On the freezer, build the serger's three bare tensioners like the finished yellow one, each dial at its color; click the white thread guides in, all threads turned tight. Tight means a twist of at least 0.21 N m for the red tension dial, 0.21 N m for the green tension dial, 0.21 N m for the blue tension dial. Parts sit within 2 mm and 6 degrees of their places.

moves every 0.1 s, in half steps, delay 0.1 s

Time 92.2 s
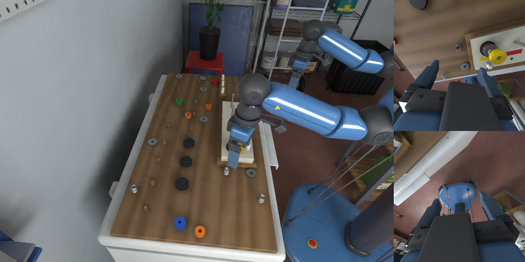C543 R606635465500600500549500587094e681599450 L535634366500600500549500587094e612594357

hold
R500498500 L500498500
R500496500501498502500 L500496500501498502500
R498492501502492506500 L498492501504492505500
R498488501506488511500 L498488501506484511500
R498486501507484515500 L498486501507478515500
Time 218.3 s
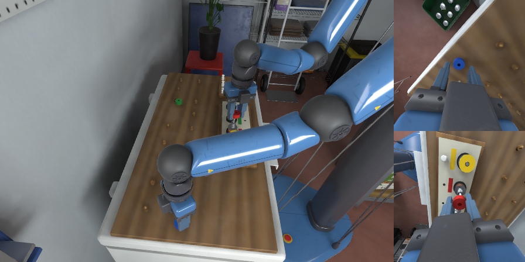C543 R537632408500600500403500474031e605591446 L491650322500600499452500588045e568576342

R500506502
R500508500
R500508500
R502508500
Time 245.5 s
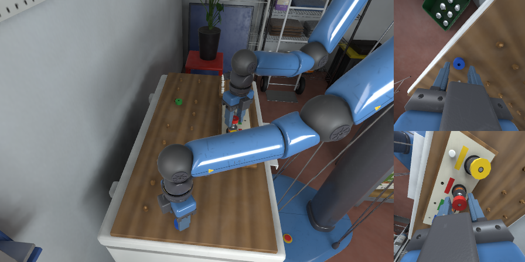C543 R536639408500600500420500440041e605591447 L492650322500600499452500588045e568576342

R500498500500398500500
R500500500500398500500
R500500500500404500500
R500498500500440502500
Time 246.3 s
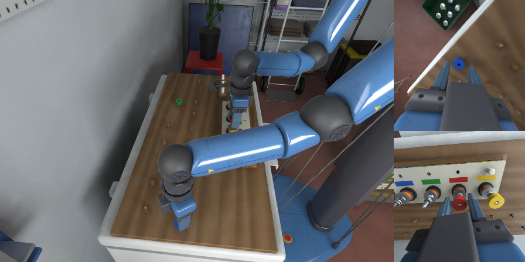C543 R536639408500600500503500400041e606592447 L492650322500600499452500588045e568576342

R500500500
hold
hold
hold
hold
R500498500500500500490
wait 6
R500498500500546500500
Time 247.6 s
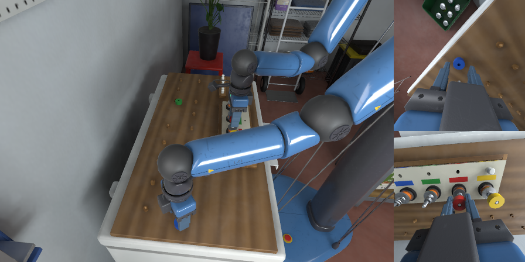C543 R536639408500600500503500400029e606592447 L492650322500600499452500588045e568576342

R500498500500590500500
R500498500500604500500
R500498500500606500500
R500498500500608500500
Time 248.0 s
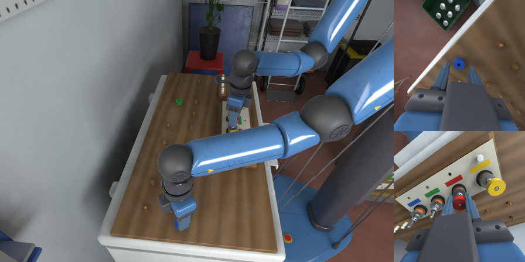C543 R536639408500600500452500412029e606592447 L492650322500600499452500588045e568576342

R500498500500606500500
R500498500500606500500
R500498500500606500500
R500498500500606500500
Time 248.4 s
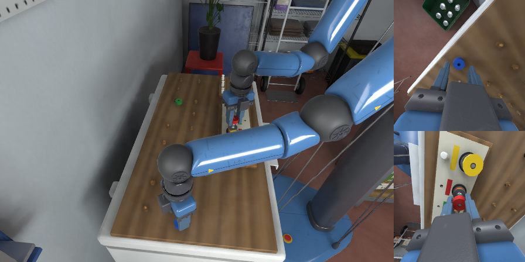C543 R536639408500600500403500474029e606592447 L492650322500600499452500588045e568576342

R500498500500606500500
R500498500500606500500
R500498500500606500500
R498500500500608500500
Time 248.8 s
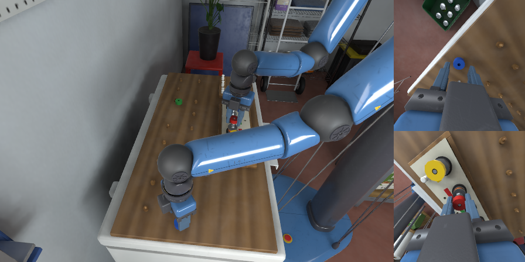C543 R537639408500600500414500551029e606592447 L492650322500600499452500588045e568576342

R498500500500608500500
R498500500500606500500
R498500500500606500500
R498500500500606500500
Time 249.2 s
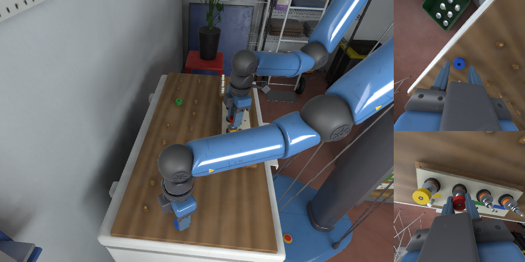C543 R537639408500600500488500599029e605591447 L492650322500600499452500588045e568576342

R498500500500606500500
R498500500500606500500
R498500502500606500500
R498500502500606500500
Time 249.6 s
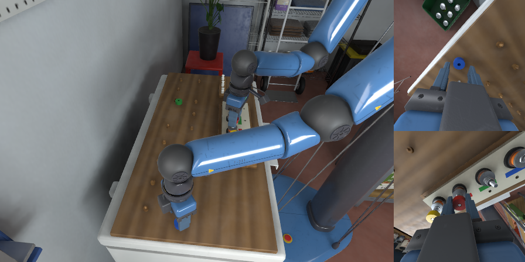C543 R537639408500600500555500584029e605591447 L492650322500600499452500588045e568576342

R498500502500606500500
R498500502500606500500
R500500502500600500512
R500500502500562500500
